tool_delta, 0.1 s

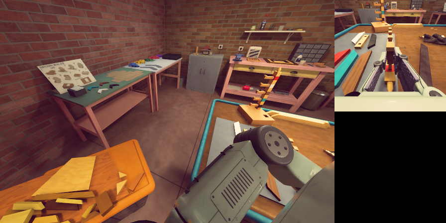R 577 480 184, 40 26 88, 91 0 -41, 16. Base. Head -29 36. Camera 577, 0 58 81, 100 0 0

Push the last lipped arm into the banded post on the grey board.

R493500503500500500484 B500500500 E500500
